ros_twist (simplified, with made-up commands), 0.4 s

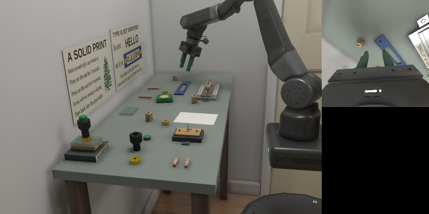R 559 -353 85, 30 0 -95, -76 61 -23, 40. Base. Camera 289 1219 441, 24 -91 -33, -97 -23 -6

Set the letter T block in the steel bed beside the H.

twist: {linear: {x: 0.117, y: -0.112, z: -0.037}, angular: {x: 0.70, y: 0.05, z: -0.43}}
gripper: {position: 0.040}
cmd_vel: {linear: {x: 0.000, y: 0.000}, angular: {z: 0.000}}
